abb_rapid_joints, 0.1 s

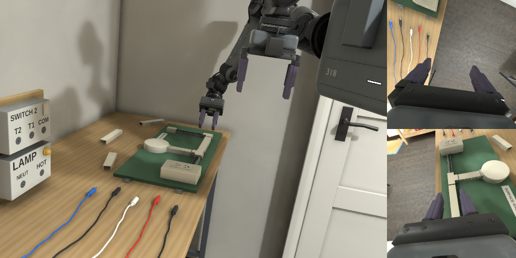R joints 15 110 -92 102 22 50 -131, 212 -520 91, 41 67 -62, 85 -53 0, 40. L joints 128 11 -97 120 -69 31 -91, 319 -20 334, 1 -3 -100, -91 42 -2, 94. Torso joints 576. Base. Camera 735 612 451, -37 -88 -29, -93 35 12
T_ROB_R: MoveAbsJ [15.4,110.3,-91.6,101.6,22.3,50.0,-131.4], vmax, fine, tool0;
T_ROB_R: g_MoveTo 40.0;
T_ROB_L: MoveAbsJ [127.7,10.8,-96.7,119.8,-69.2,31.0,-91.5], vmax, fine, tool0;
T_ROB_L: g_MoveTo 94.0;
Set_torso [576.5];
Set_base [0.0,0.0,0.0];

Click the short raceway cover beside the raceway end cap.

T_ROB_R: MoveAbsJ [15.5,110.3,-91.6,101.4,22.3,50.2,-131.3], vmax, fine, tool0;
T_ROB_L: MoveAbsJ [127.7,10.6,-96.7,119.5,-69.1,31.0,-91.4], vmax, fine, tool0;
Set_base [-3.4,-22.1,3.0];
